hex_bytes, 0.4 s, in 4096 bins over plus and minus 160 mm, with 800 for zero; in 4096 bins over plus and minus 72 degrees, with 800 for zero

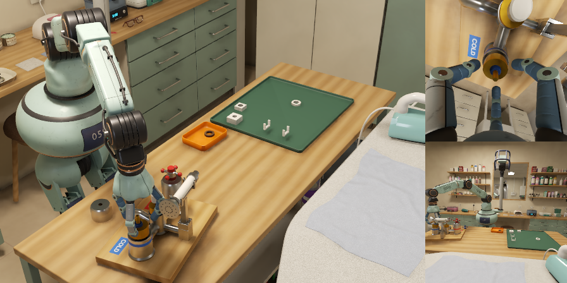R -196 866 1016, 0 100 1, 80 1 -60, 60, tips 0 -38 147, 33 18 147, -33 19 147. Base. Camera 996, -1 54 84, 100 2 0

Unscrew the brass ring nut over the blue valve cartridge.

7F97F98E0800800800941800800800800800800800800800800800800
